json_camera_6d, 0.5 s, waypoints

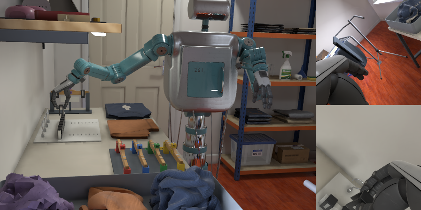R -478 6 1709, -4 98 21, -98 0 -21, 17, tips 16 30 124, 24 62 125, 7 62 125. L 436 -9 1474, -4 98 21, -15 -21 96, 96, tips 15 12 123, 21 -106 124, 4 -106 125. Base. Camera 548, 4 -98 -21
{"right": {"position": [-0.478, 0.006, 1.709], "rotation": [0.204, 0.211, -0.956, -0.978, 0.001, -0.209], "gripper": 0.017, "thumb": [0.016, 0.030, 0.124], "index": [0.024, 0.062, 0.125], "middle": [0.007, 0.062, 0.125]}, "left": {"position": [0.436, -0.009, 1.474], "rotation": [-0.987, -0.005, -0.159, -0.154, -0.213, 0.965], "gripper": 0.096, "thumb": [0.015, 0.012, 0.123], "index": [0.021, -0.106, 0.124], "middle": [0.004, -0.106, 0.125]}, "base": [0.000, 0.000, 0.000]}

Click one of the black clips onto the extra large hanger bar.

{"right": {"position": [-0.352, 0.044, 1.555], "rotation": [0.204, 0.210, -0.956, -0.978, 0.000, -0.209], "gripper": 0.002, "thumb": [0.016, 0.039, 0.121], "index": [0.023, 0.059, 0.124], "middle": [0.006, 0.056, 0.123]}, "left": {"position": [0.436, -0.009, 1.474], "rotation": [-0.987, -0.007, -0.159, -0.154, -0.214, 0.965], "gripper": 0.096, "thumb": [0.015, 0.012, 0.123], "index": [0.021, -0.106, 0.124], "middle": [0.004, -0.106, 0.125]}, "base": [0.000, 0.000, 0.000]}
